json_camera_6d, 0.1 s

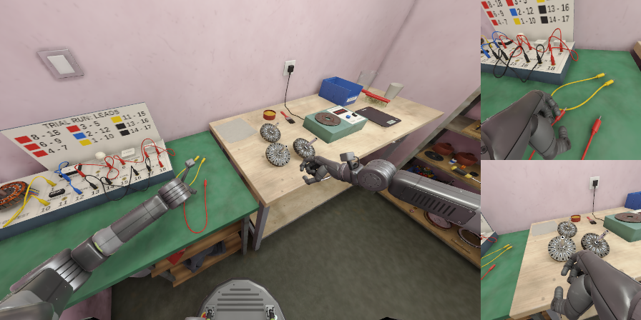R 229 57 606, -67 50 54, 3 -71 70, 12, tips 17 28 106, 18 66 108, 6 43 74, -10 40 66, -22 39 60. L -218 126 686, 31 35 89, 88 24 -40, 11, tips 17 -28 106, 18 -66 108, 6 -43 74, -10 -40 66, -21 -39 60. Base. Head 0 45. Camera 1460, 0 -70 -71
{"right": {"position": [0.229, 0.057, 0.606], "rotation": [-0.739, -0.488, -0.465, 0.029, -0.712, 0.702], "gripper": 0.012, "thumb": [0.017, 0.028, 0.106], "index": [0.018, 0.066, 0.108], "middle": [0.006, 0.043, 0.074], "ring": [-0.010, 0.040, 0.066], "little": [-0.022, 0.039, 0.060]}, "left": {"position": [-0.218, 0.126, 0.686], "rotation": [0.353, -0.906, 0.232, 0.883, 0.241, -0.403], "gripper": 0.011, "thumb": [0.017, -0.028, 0.106], "index": [0.018, -0.066, 0.108], "middle": [0.006, -0.043, 0.074], "ring": [-0.010, -0.040, 0.066], "little": [-0.021, -0.039, 0.060]}, "base": [0.000, 0.000, 0.000], "head": [-0.001, 0.784]}

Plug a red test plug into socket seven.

{"right": {"position": [0.229, 0.057, 0.606], "rotation": [-0.739, -0.488, -0.464, 0.029, -0.712, 0.702], "gripper": 0.012, "thumb": [0.017, 0.028, 0.106], "index": [0.017, 0.066, 0.108], "middle": [0.005, 0.043, 0.074], "ring": [-0.010, 0.040, 0.067], "little": [-0.021, 0.039, 0.059]}, "left": {"position": [-0.227, 0.125, 0.689], "rotation": [0.188, -0.949, 0.254, 0.953, 0.114, -0.279], "gripper": 0.011, "thumb": [0.017, -0.028, 0.107], "index": [0.018, -0.066, 0.107], "middle": [0.006, -0.043, 0.075], "ring": [-0.010, -0.040, 0.066], "little": [-0.021, -0.039, 0.060]}, "base": [0.000, 0.000, 0.000], "head": [-0.002, 0.784]}
